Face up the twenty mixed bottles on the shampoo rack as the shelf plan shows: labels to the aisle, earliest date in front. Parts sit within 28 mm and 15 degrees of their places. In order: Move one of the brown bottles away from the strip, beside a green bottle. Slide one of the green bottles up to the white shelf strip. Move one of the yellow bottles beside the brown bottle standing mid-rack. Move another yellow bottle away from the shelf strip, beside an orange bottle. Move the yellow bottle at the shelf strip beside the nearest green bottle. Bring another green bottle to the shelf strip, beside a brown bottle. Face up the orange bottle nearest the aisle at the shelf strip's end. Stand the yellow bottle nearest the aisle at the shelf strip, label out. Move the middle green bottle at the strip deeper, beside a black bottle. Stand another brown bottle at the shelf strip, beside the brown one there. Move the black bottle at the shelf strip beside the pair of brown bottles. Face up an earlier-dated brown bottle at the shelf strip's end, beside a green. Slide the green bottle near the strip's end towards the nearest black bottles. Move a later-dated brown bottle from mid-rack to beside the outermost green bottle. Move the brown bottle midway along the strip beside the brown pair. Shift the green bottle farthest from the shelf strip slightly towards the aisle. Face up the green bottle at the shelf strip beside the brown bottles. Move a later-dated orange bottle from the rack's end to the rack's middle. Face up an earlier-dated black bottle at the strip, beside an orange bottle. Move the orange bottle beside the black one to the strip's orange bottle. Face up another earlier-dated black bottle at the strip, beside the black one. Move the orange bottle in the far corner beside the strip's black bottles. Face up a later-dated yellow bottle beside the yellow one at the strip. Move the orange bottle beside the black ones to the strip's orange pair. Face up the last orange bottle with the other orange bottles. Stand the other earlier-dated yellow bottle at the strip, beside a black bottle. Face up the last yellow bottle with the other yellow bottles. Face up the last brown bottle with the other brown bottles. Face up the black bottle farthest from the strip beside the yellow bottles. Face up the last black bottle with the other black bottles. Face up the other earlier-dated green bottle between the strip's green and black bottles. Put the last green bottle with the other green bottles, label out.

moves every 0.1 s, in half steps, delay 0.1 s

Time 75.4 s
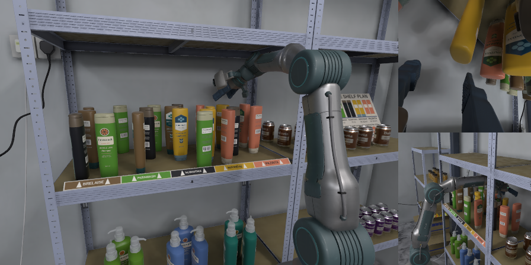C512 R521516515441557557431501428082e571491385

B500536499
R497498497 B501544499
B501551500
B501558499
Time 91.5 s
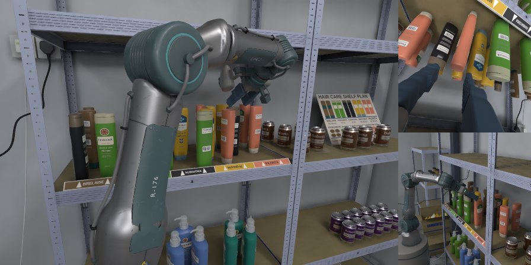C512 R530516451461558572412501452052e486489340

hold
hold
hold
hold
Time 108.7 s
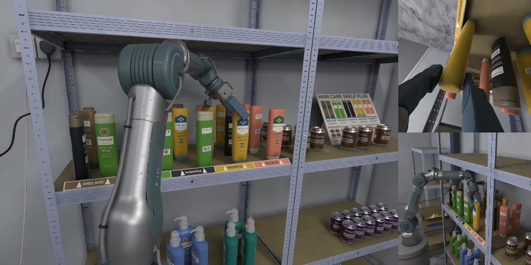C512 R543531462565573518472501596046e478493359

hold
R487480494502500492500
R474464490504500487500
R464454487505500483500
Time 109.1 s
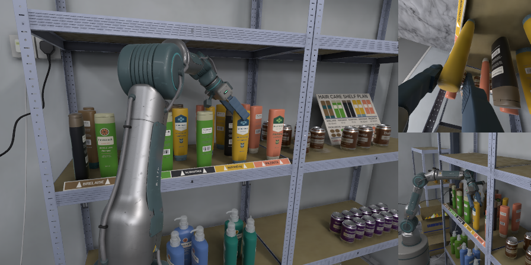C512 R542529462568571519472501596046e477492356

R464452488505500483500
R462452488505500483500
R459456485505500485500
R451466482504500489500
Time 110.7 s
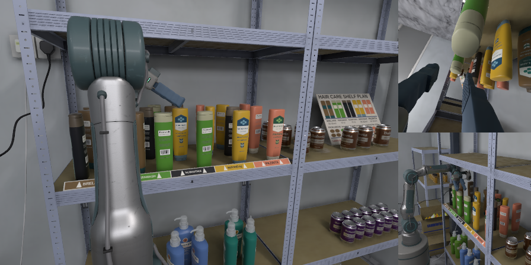C512 R479516443577557527467500594053e464488338

R412500472497498501500
R430500476497498501500
R449500482
R474498489
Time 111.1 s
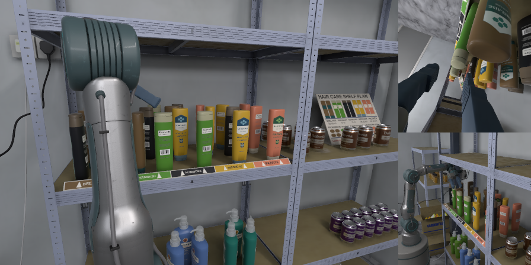C512 R462516438577557529465501594053e461488339

hold
R501500498
hold
hold
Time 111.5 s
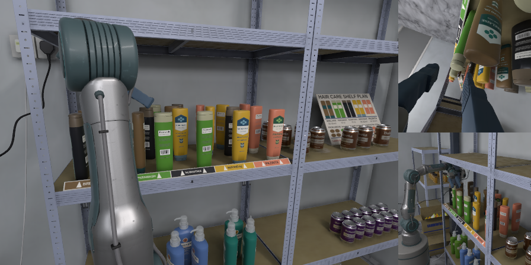C512 R460516437577558528465501594053e461488340

hold
hold
hold
R504498500
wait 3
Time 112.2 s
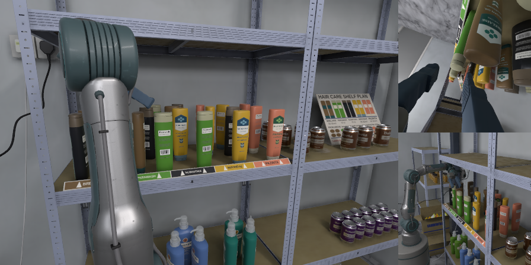C512 R460516437577558528465501594053e461488340

R514518502500498506500
R529538508497498514500
R539544511494498519500
R536542512494500519500
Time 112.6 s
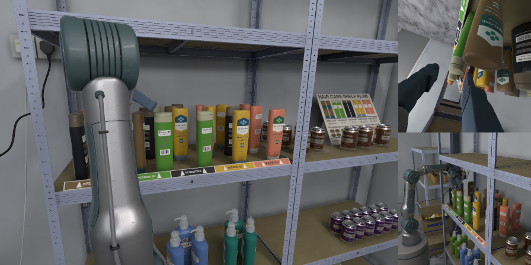C512 R464521439573563528464500593053e463488338

R531536508496500516500
R525530503495500513500
R520520497496498509500
R515514495497498507500
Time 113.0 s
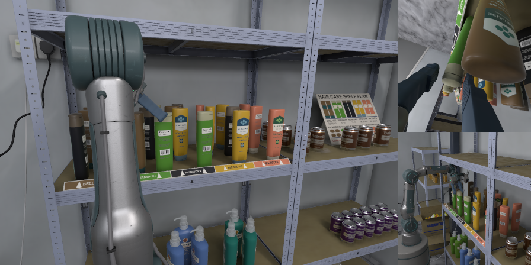C512 R470529440565571525464500593053e465488337

R509506493
hold
hold
R501498498500500500460
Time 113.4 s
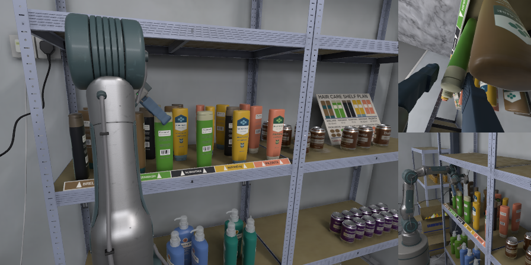C512 R472531440564573525463500593053e466488336

R501498498500500500460
R501498498500500500460
R501498498500500500460
R501496498
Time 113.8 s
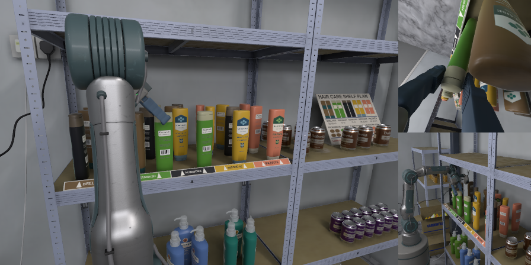C512 R472531440564573525464500593040e465488336

R501484498
R501470498
R502474496
R500486496
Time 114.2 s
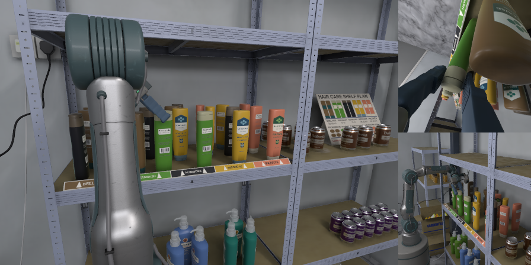C512 R472527440563573525463500593039e465488336

hold
hold
hold
R502498512499492497500
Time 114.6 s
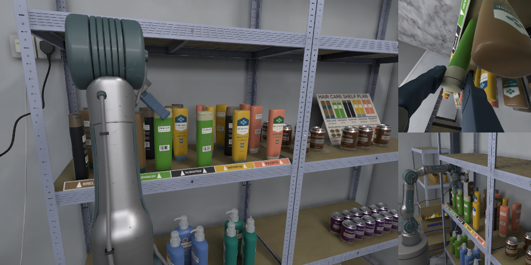C512 R472527440563573525463500593039e465488336

R501498524497484497500
R498498534495474496500
R495496538496468498500
R490496536498462499500
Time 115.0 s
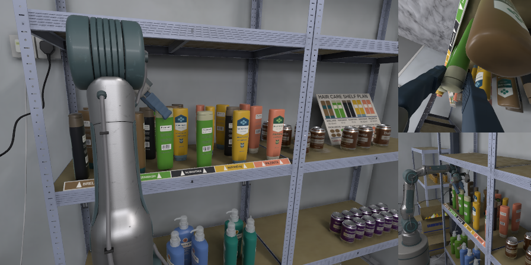C512 R472527446561572532451503587039e465488337

R484496533500460500500
R480494530502460501500
R478496532501460501500
R476496527500460500500
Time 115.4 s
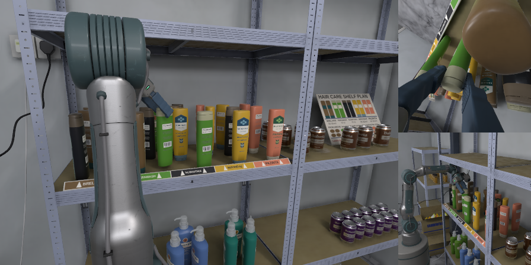C512 R468527454550572548429503570039e467487333

R476496524500460500500
R473496521500462500500
R471494517500462500500
R464496513500460500500
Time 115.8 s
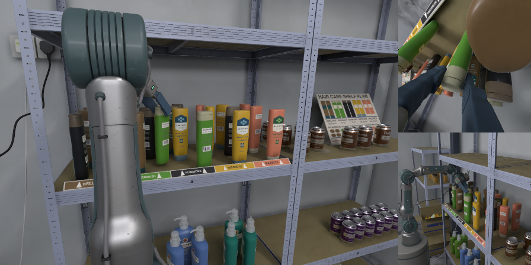C512 R463527459535572560412504547039e468487330

R456496509500460500500
R442496502500462500500
R430494499500464500500
R422496496500466500500
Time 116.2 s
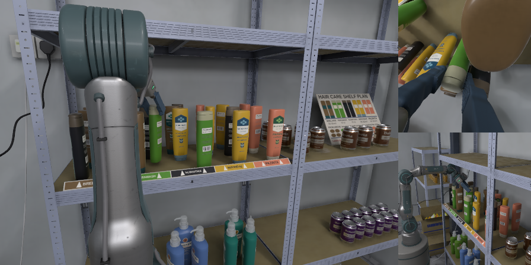C512 R452527461517572567402504520039e469487328

R419496497500468500500
R416496496500468500500
R416496495500464500500
R426496497500462502500
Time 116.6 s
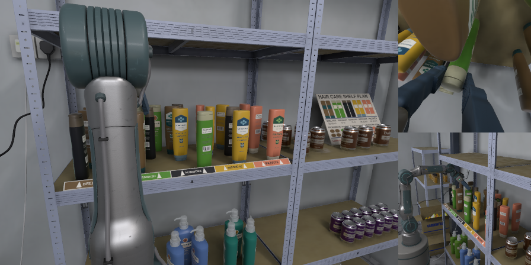C512 R435527461501572569400504497039e468487329

R439496502500462502500
R453496511500460500500
R462496519500460500500
R470496525500460500500
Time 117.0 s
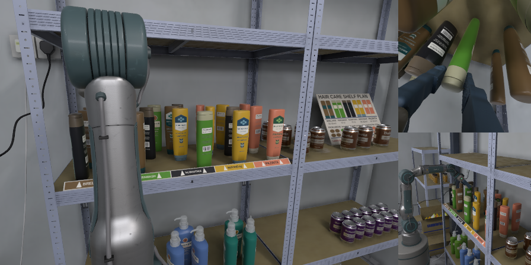C512 R422527463481573566405504468039e467487333

R475496528500462500500
R477496531502462501500
R479496530502460501500
R486496527501460498500
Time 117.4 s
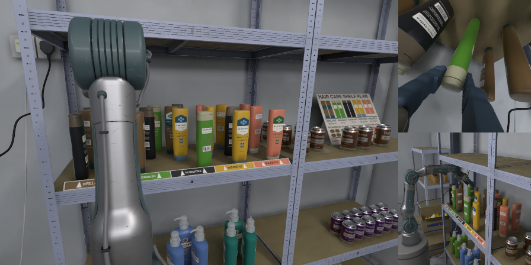C512 R417527470463573558418503443039e465489343

R494496526501462498500
R505496527501462501500
R517496525501462501500
R530496522502464499500
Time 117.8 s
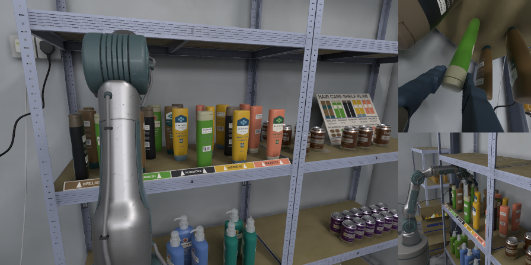C512 R416527476448573545437503422039e465492356

R533496517502468499500
R531500510500476500500
R524504504500484500500
R515508500502492499500
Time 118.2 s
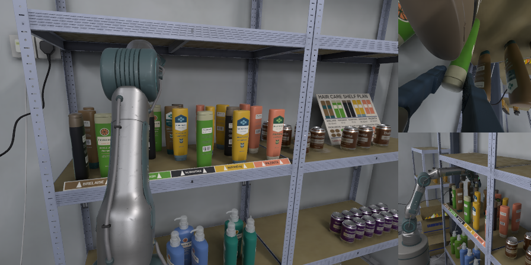C512 R422528479440573533455503411039e468495365

R506510498502496499500
R500510496
R499508496
hold
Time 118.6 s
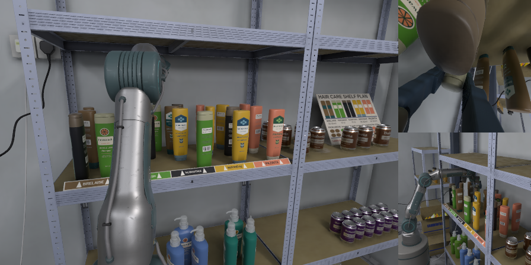C512 R424530480439573532458504409039e468495365

R499502498
hold
hold
hold
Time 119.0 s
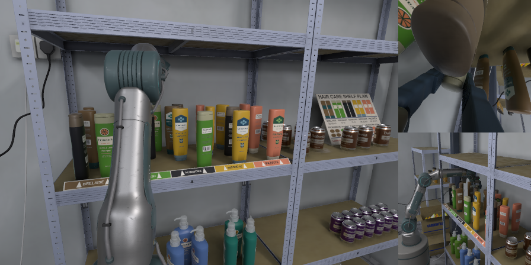C512 R424530479439573532458504410039e468495365

R499504496500500500514
R498504494500500500507
hold
hold
R499498498498500501500
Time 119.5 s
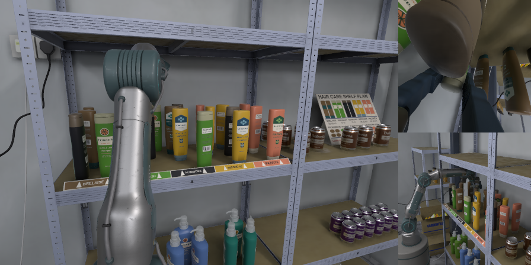C512 R423531479439573532458504410046e468495365

hold
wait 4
R499496496
hold
hold
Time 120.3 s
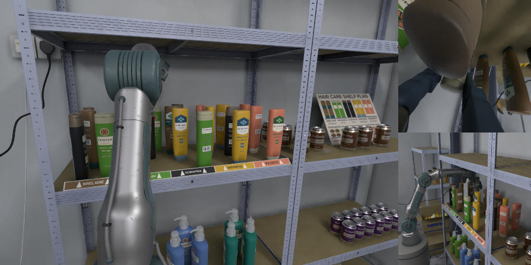C512 R423531479439573532458504410046e468495365

R499498496
hold
R501496497
R510482494502500506500
R521468487504500511500
R529456482504500516500
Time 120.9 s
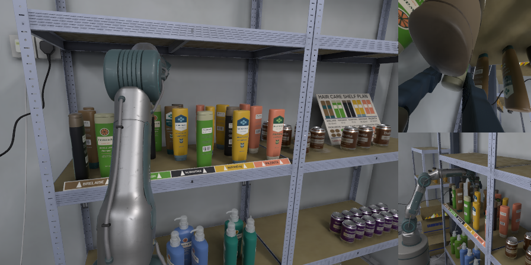C512 R425528478436570533457503410046e469494363

R531454481505500517500
R531454481505500517500
R525456477504498516500
R503464462503496512500
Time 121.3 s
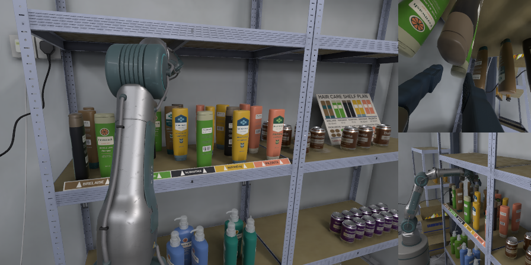C512 R431519474428560535457501410046e472493358

R479478448501492508507
R458488433502488504500
R446496425500486500500
R440498418500486500500
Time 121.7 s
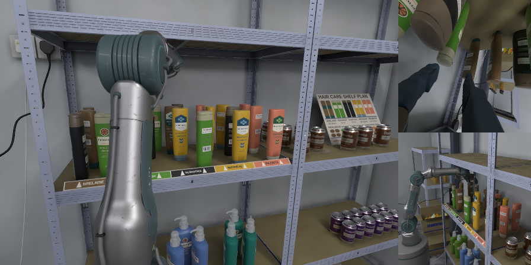C512 R424516462424557530464501407053e471490349

R440498418500486500500
R442496420500486500500
R447496428498486499500
R457498441498488499500
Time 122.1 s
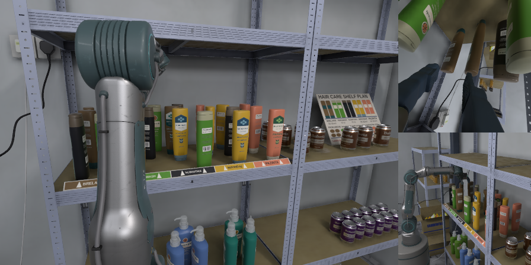C512 R412516446421557522473501404053e469488338

R468498457500492500500
R484498475
R495498489
R502498498498498500500
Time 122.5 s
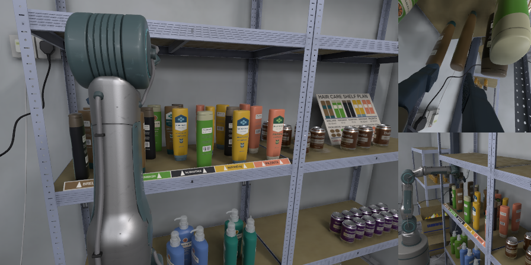C512 R407516440421558520476501403053e469487334

hold
hold
hold
R485514499500502492500
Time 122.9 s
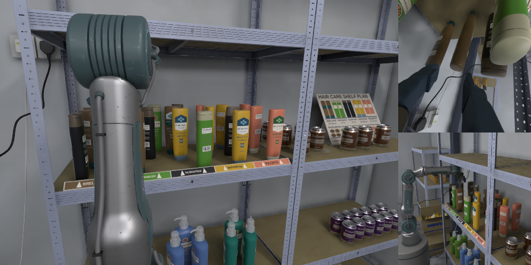C512 R408516440420558519477500403053e469487335

R470534505499504486500
R463544507498502482500
R464544506495500481500
R470536505496500482500
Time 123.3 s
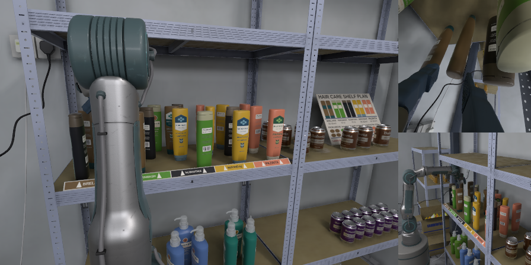C512 R401525442428567518476501403053e467488338

R477530505497500488500
R485520506500500492500
R489514507498500492500
R495506503
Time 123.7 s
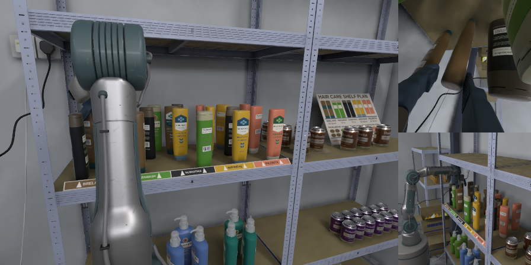C512 R397530444434573517476501403053e465488342

hold
hold
R501498498502500500460
R502498500502500500460
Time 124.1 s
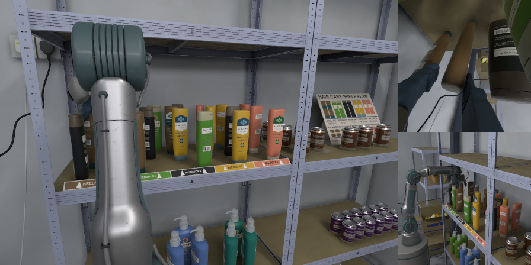C512 R396531444434573517476501403050e465488342

R502498498500500500460
R502498498500500500490
R502494498500500500490
R502482498500500500490
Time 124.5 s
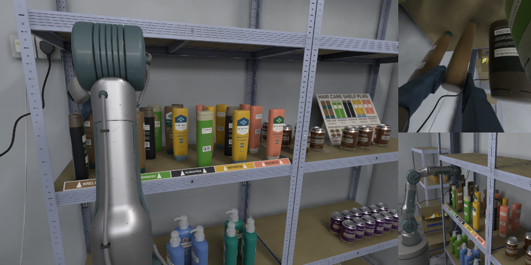C512 R396531444434573517476501403039e465489342

R502470498
R501474498
R501486498
hold
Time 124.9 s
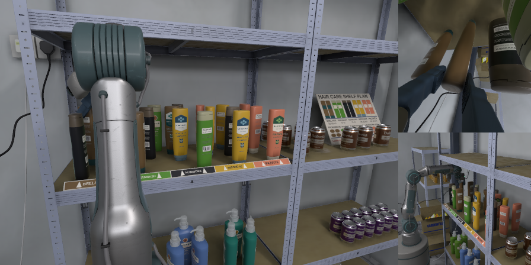C512 R396527444434573517476501403039e465489342

hold
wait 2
R508494500500510500500
R519494504502518500500
R529494507502526499500
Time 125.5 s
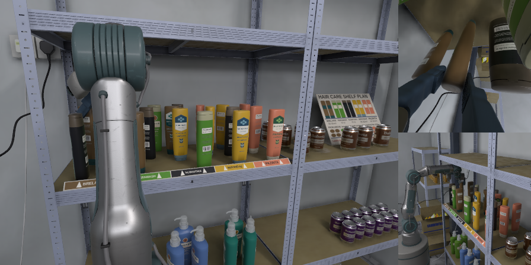C512 R397527444435574520472501404039e466488340

R533496507500532500500
R539496508499538498500
R540496507502540499500
R541496506502540499500
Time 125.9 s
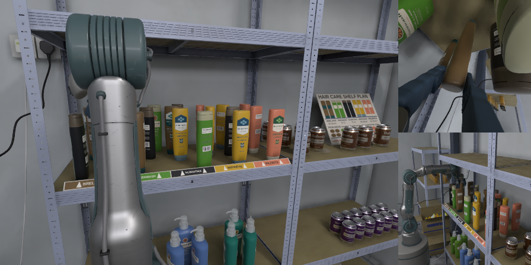C512 R405527446442574535449501414038e468487332

R541496505502538499500
R540494511500538500500
R540496517500538500500
R541496522501540499500
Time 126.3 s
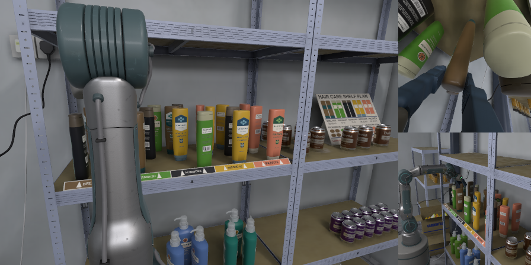C512 R413527449454574550427501432038e470487326

R542496525501540499500
R544494525500540500500
R545496526500538500500
R546496524503538499500
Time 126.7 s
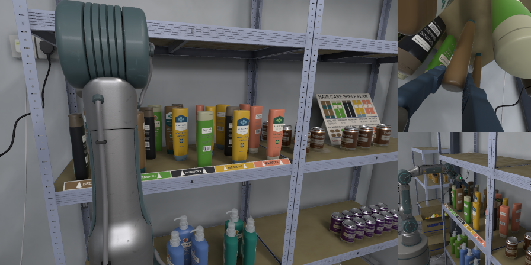C512 R422527454470574561411501455038e470487326

R549496523503540499500
R555496518500540500500
R563496514500538500500
R574496509500536498500
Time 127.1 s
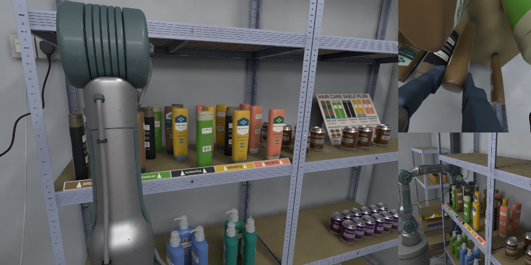C512 R432527459488574567402500482038e470487327

R580496505500536498500
R584496502500534500500
R584496501500534500500
R576496495500536498500
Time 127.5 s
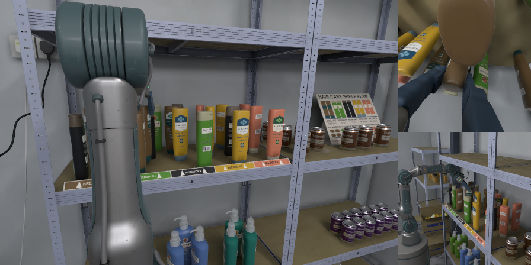C512 R449526461505574568400500507038e470487326

R563496492500538498500
R547496488502540498500
R534498486501540498500
R519498488499538498500
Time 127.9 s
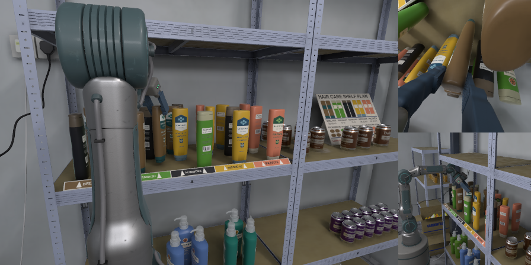C512 R461526460524573564406500534038e469487328

R513496490500538500500
R510496493500540500500
R509496492500540500500
R509498489499538498500
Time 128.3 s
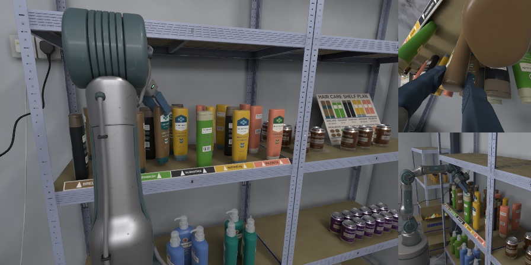C512 R464526458541574554420500560038e467487335

R510496484499538498500
R513496478500538500500
R514496472500540500500
R518496466501540498500
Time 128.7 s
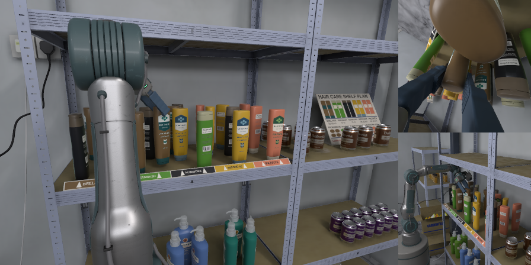C512 R466527455554574540440500580038e464488341

R517496463501538498500
R519498460500538500500
R519496458498538499500
R519496460498536499500
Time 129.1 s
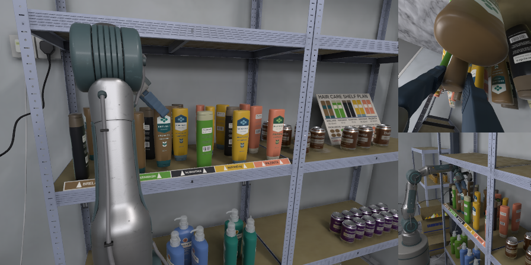C512 R470526447563574524465500594038e463489345

R517498464498532499500
R513500470500526500500
R509504479500518500500
R504508487
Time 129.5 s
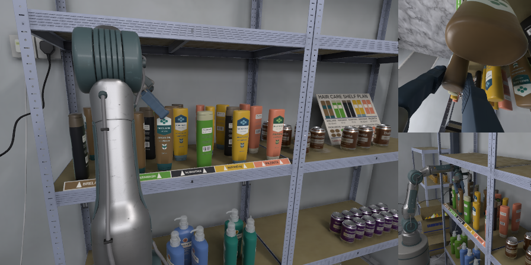C512 R473527441567574510485500599038e462490347

R501510494
R501510496500500500500
R500510498
hold
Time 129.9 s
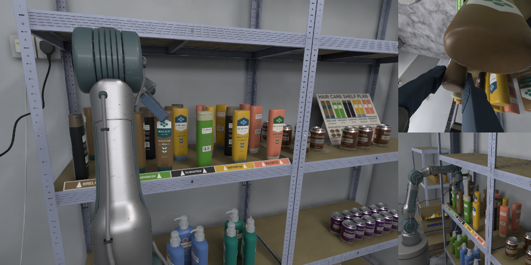C512 R474530440567574508488500599038e462489346

R498498498498500500500
hold
hold
hold
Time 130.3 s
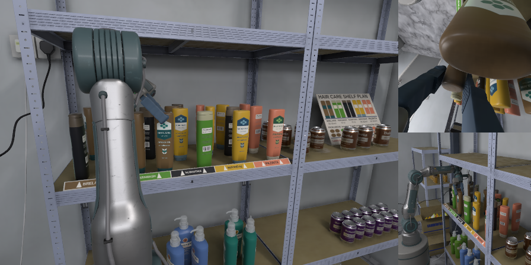C512 R474530440567574508488501599038e462490347

R502498498500500500514
R502498500500500500507
hold
R500500500
hold
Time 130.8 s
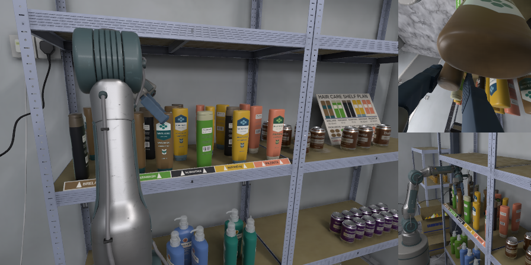C512 R474530441567574508488501599045e462490347

R500498498
hold
hold
R500498498
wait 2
R490484497501500494500
R481472495501500490500
